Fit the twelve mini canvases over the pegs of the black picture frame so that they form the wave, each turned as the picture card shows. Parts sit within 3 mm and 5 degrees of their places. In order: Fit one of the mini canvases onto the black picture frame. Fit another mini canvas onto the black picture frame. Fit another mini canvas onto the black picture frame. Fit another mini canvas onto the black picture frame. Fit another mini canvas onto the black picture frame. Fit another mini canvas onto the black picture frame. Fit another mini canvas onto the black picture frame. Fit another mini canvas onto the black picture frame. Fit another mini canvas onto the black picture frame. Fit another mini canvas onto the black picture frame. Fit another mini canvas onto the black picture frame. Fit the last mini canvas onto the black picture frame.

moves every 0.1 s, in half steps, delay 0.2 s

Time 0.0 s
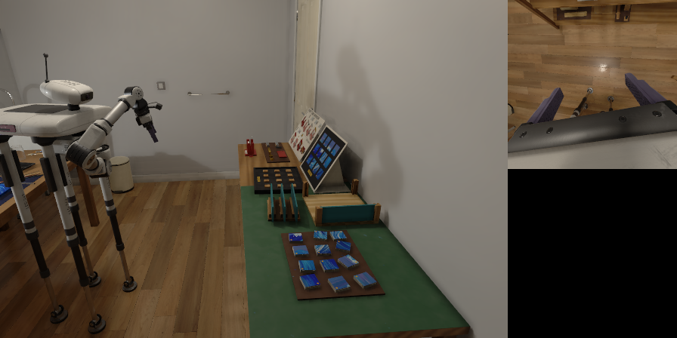C523 R372614624524595520533511406110e318608550

hold
R500496500
R500488500e500488500
R500476500e500476500
R500466500e500464500
R500456500e500458500
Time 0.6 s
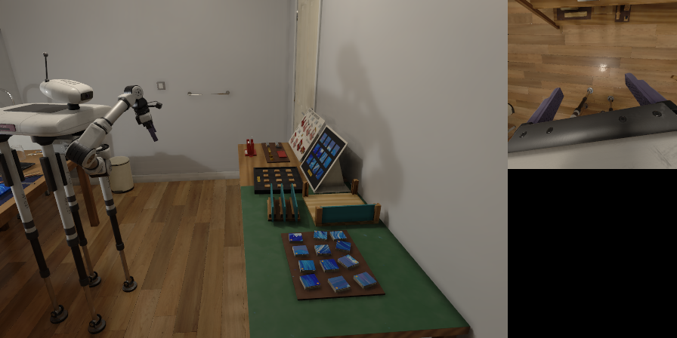C523 R372611624524595520533511406110e318606550

R500446500e500452503
R500452500e500454503
R500458500e500458500
R500458500e500458500
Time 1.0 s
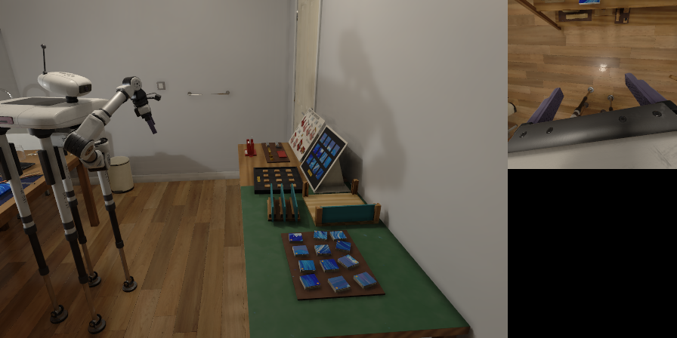C523 R372600624524595520533511406110e318596550

R500458500e500458500
R500460500e500458500
R500460500e500458500
R500458500e500458500
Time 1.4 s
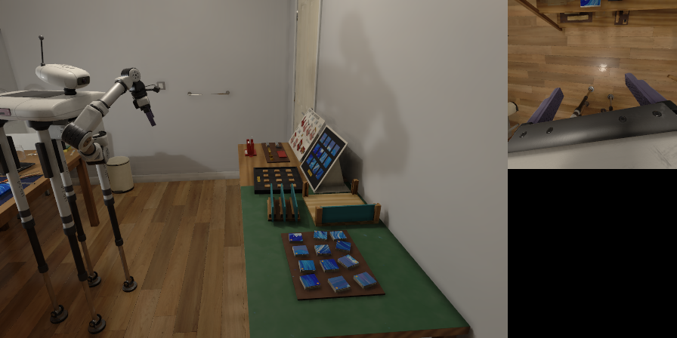C523 R372592624524595520533511406110e318589550

R500458500e500458500
R500460500e500458500
R500458500e500458500
R500458500e500458500
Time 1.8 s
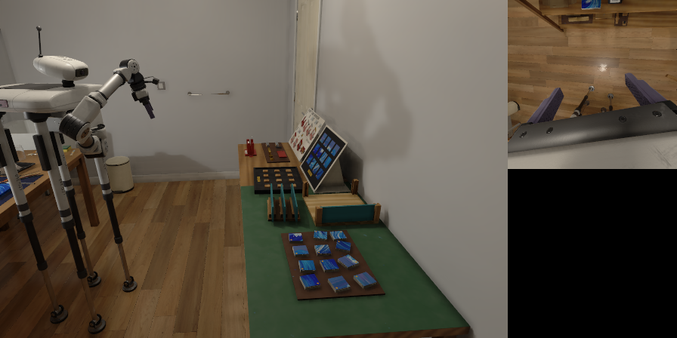C523 R372582624524595520533511406110e318578550

R500458500e500458500
R500458500e500458500
R500462500e500460497
R500472500e499466494
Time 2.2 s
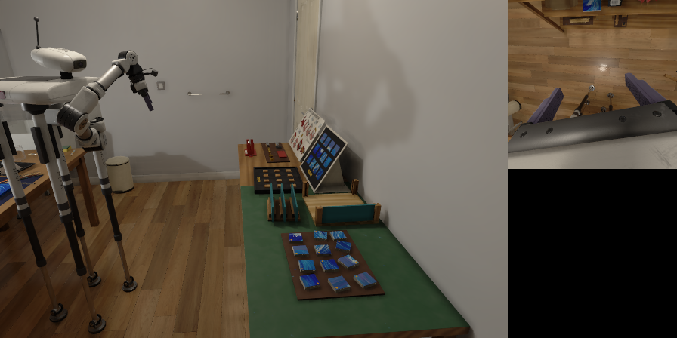C523 R372573624524595520533511406110e318569550

R500484500e500478497
hold
hold
hold
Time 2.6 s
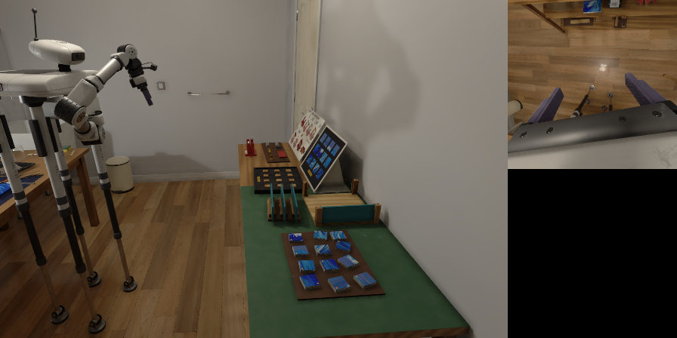C523 R372569624524595520533511406110e318564550

hold
hold
B504498500
B511495500
B518492500
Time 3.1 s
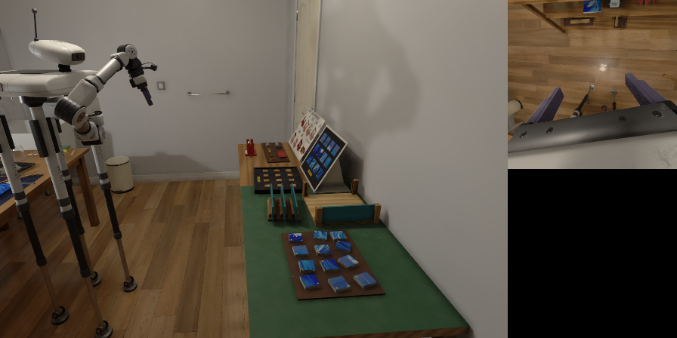C523 R372569624524595520533511406110e318564549

B524489500
B529486500
B534483500
B540481500
